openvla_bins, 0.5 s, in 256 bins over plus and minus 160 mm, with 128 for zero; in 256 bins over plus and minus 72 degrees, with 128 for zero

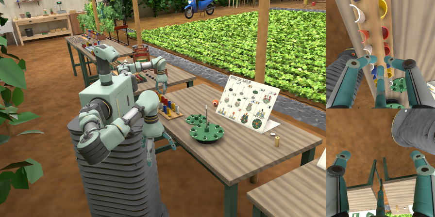R -32 185 1189, 10 90 42, 28 -43 86, 142, tips 0 -82 147, 71 41 147, -71 41 147. L -1 -129 2171, 9 90 42, 66 -37 65, 20, tips 0 18 146, 16 -9 147, -16 -9 147. Base. Camera 942, -9 -90 -42

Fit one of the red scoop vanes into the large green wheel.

128 128 128 128 128 128 255 128 128 128 128 128 128 128 128 128 114 110 172 125 97 113 36 128 128 128 128 128 128 128 128 128 128 128 128
